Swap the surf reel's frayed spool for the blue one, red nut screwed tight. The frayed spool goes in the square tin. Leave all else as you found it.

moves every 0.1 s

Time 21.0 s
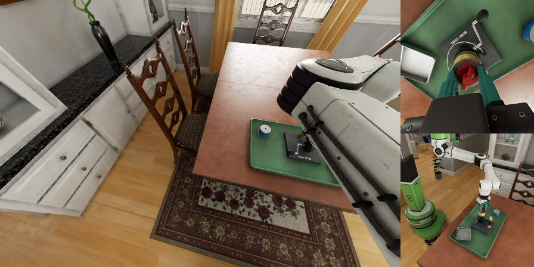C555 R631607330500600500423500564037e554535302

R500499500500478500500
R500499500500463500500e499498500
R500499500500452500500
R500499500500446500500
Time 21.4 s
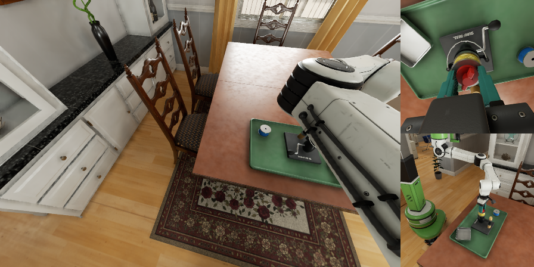C555 R631607330500600500402500521037e554535302

R500499500500443500500e500501500
R500499500500443500500
R500499500500443500500
R500499500500443500500e500500500
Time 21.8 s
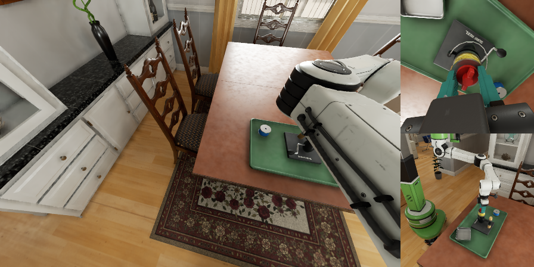C555 R631607330500600500413500451037e554537302

R500499500500443500500
R500499500500443500500
R500499500500443500500e500501500
R500499500500443500500
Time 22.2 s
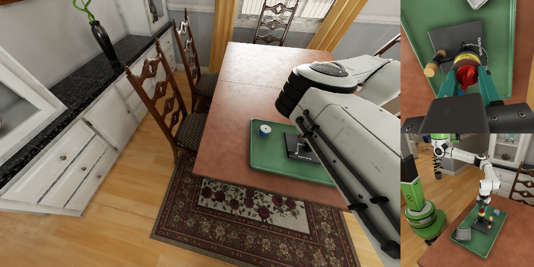C555 R631607330500600500487500401037e554537302

R500499500500443500500
R500499500500443500500e500501500
R500499500500443500500
R500499500500443500500
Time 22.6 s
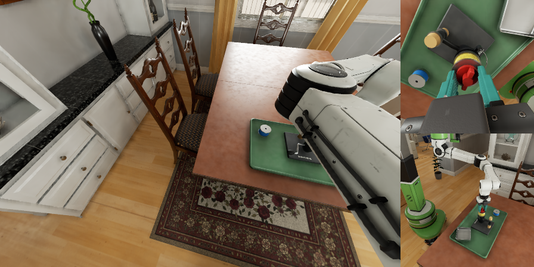C555 R631607330500600500564500423037e554538302

R500499500500443500500e501502500
R500499499500443500500
R500499499500443500500e501501500
R500499499500443500500
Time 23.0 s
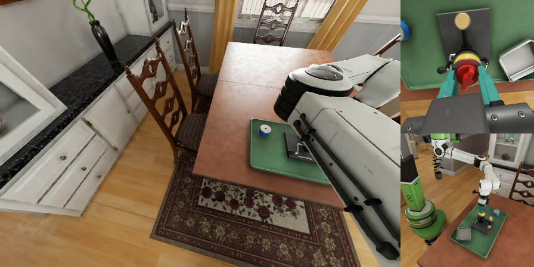C555 R631607330500600500600500495037e554539302

R500499499500443500500
R500499499500443500500e501502500
R500499500500443500500
R500499500500443500500
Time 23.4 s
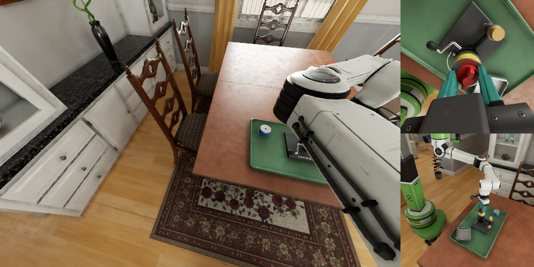C555 R631607330500600500571500570037e554541302

R500499500500443500500e499503499
R500499500500449500500
R500499500500458500500
R500499500500472500500
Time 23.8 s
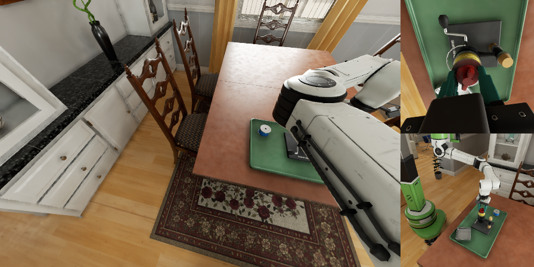C555 R631607330500600500506500600037e554542301

R500499500500487500500
hold
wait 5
R500498500500500500510
R500498500500500500508
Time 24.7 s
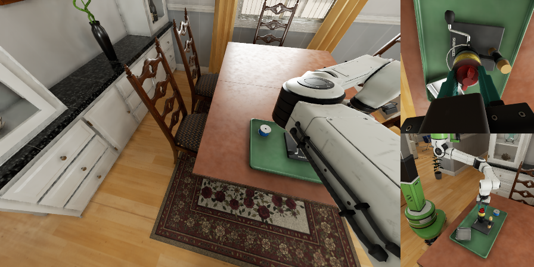C555 R631607330500600500495500600037e554543301

hold
hold
R500500499500503500500e500496501
R500500499500515500500e500496501
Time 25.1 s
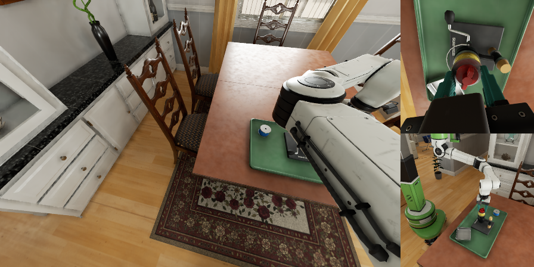C555 R631606330500600500496500600045e554542301

R500500500500530500500
R500500500500543500500
R500500500500552500500e500495501
R500500499499556500500
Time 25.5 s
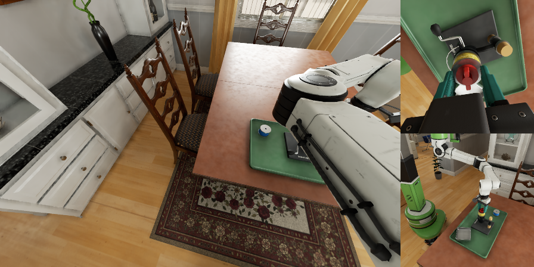C555 R631606330500600500551500586045e554541302

R500500500500557500500
R500500499500557500500e500495501
R500499500500557500500
R500499500500557501500
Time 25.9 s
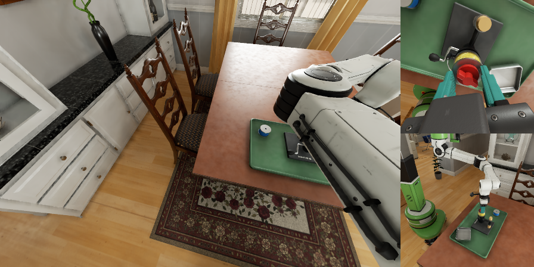C555 R631606330500600500598500521045e554539302

R500499500500557500500e501496501
R500499500500557500500
R499500500500557500500
R500500500500557500500e500498500
